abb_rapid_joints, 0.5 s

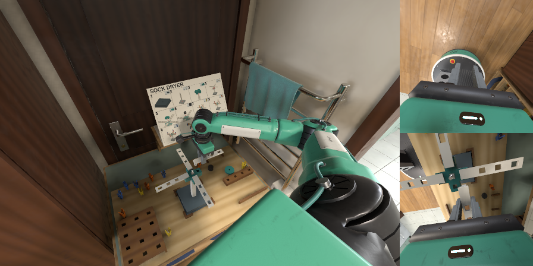R joints 42 62 -53 110 69 -90 -39, 509 -365 1062, 0 1 -100, 98 -18 0, 21. L joints -50 -4 27 99 -157 53 -123, 5 401 704, 0 0 -100, 100 3 0, 30. Torso joints 859. Base. Head -38 42. Camera 119 -53 1658, 59 -46 -66, -61 -79 0
T_ROB_R: MoveAbsJ [42.1,61.7,-53.1,109.9,68.5,-89.9,-38.7], vmax, fine, tool0;
T_ROB_R: g_MoveTo 21.2;
T_ROB_L: MoveAbsJ [-50.2,-3.5,26.7,98.5,-157.0,53.2,-123.0], vmax, fine, tool0;
T_ROB_L: g_MoveTo 30.0;
Set_torso [859.0];
Set_base [0.0,0.0,0.0];
Set_head [-37.6,41.5];

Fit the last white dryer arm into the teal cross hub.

T_ROB_R: MoveAbsJ [41.2,63.8,-55.0,113.5,68.3,-88.4,-36.7], vmax, fine, tool0;
T_ROB_R: g_MoveTo 10.2;
T_ROB_L: MoveAbsJ [-50.2,-3.5,26.8,98.6,-157.0,53.2,-123.0], vmax, fine, tool0;
Set_base [0.2,-0.1,0.0];
Set_head [-37.5,41.6];
